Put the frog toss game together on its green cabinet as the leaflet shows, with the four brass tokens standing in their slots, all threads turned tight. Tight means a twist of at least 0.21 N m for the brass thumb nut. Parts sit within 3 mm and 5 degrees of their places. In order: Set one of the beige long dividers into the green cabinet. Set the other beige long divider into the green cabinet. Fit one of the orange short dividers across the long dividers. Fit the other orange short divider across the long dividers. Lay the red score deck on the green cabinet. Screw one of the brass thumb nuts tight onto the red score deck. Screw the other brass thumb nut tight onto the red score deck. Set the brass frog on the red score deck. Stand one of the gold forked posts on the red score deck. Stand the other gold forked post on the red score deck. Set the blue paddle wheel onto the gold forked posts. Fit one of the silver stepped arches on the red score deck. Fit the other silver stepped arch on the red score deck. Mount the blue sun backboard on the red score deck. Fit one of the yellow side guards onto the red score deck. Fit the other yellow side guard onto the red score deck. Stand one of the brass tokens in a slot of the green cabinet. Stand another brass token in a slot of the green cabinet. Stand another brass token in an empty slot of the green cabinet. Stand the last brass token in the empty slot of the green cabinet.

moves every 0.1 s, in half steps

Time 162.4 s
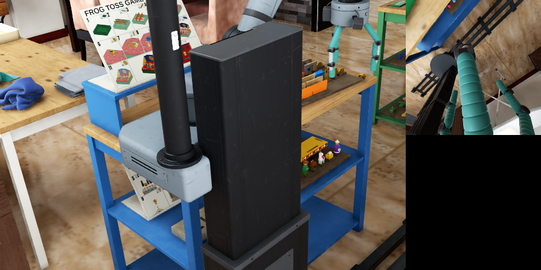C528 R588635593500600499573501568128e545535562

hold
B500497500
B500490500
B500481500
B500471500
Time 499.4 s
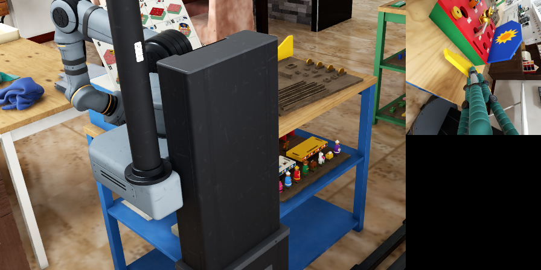C528 R452676607569561538539424553016e408572575

R534470532471508518500
R534470532469508516500
R531470532469508516500
R531470532471508518500
R532470533471508518500
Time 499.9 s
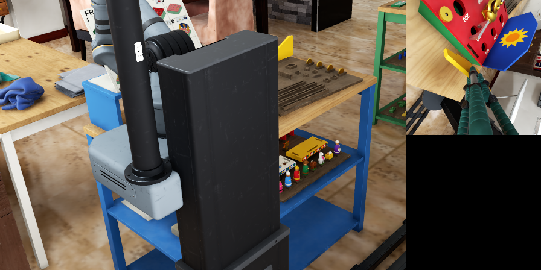C528 R461668615559580512554450567016e432555587

R535470533470506515500
R535470533470506515500
R535470536469506516500
R537474537468506518500
R539492538469506516500
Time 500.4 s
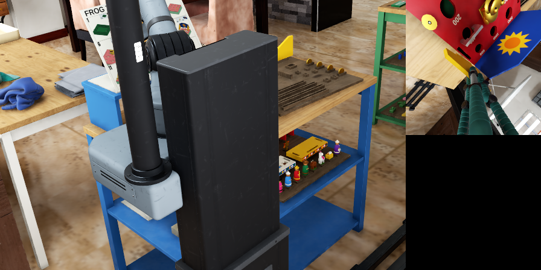C528 R470660624545588483565480573016e450554596

R537512537472506516500
R524532524478504511500
R511540509487502507500
R500528500
hold
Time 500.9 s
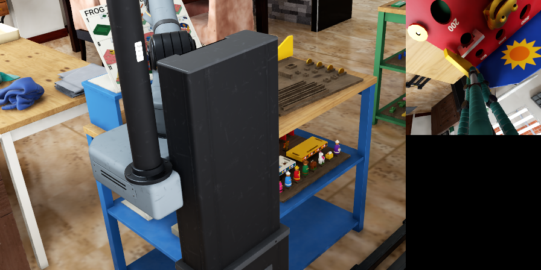C528 R475666629536587466570499572016e458569606

hold
hold
R500500500499500502500
R500500500
hold
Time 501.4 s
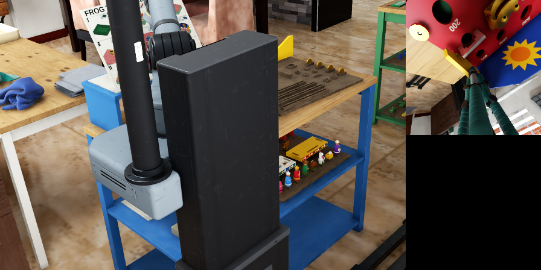C528 R475667629535587466569500572016e458569606

hold
R504502495498500499500
R507504491496500499500
R506504492
R504506498
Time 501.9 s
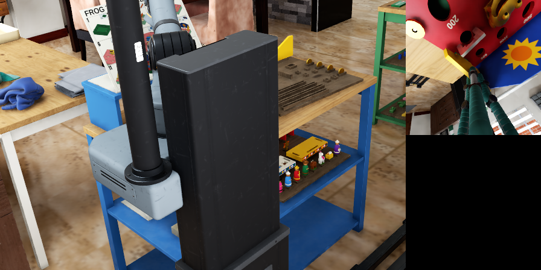C528 R476667628535587465569501572016e458570606

R500512500
R500516500
R500518500
R500518500
hold
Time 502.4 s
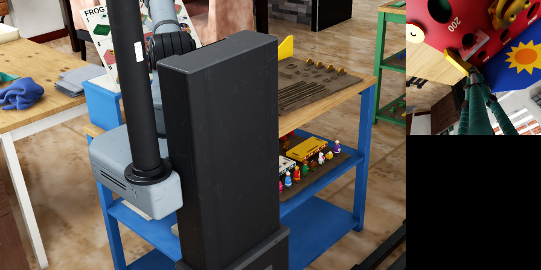C528 R476671628535587465570501572016e458572607

R500506500
hold
hold
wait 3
R500506500500500500517
hold
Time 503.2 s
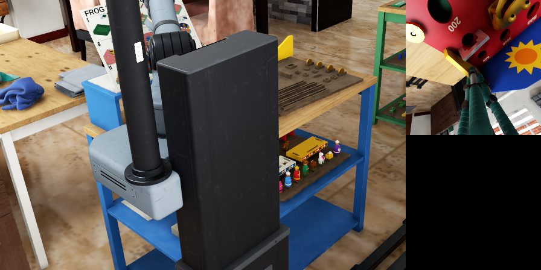C528 R476671628535587465570501572018e458572607

hold
hold
hold
hold
R500484500
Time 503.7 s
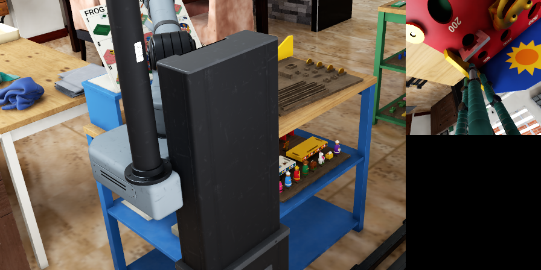C528 R476671628535587465570501572033e458572607

R500458500
R490440510504496501500
R470436528513490503500
R452450544519486505500
R447470550519486505500
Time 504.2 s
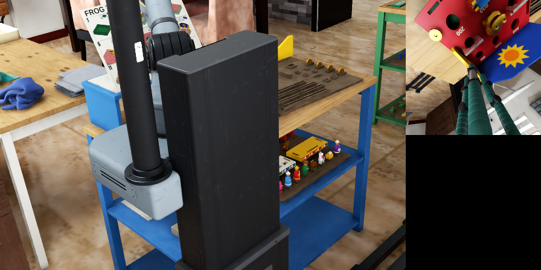C528 R469657635535591477564495577033e455562602

R459488542514490501500
R481496521507496501500
R496500505502500501534
hold
R502500501500500500500
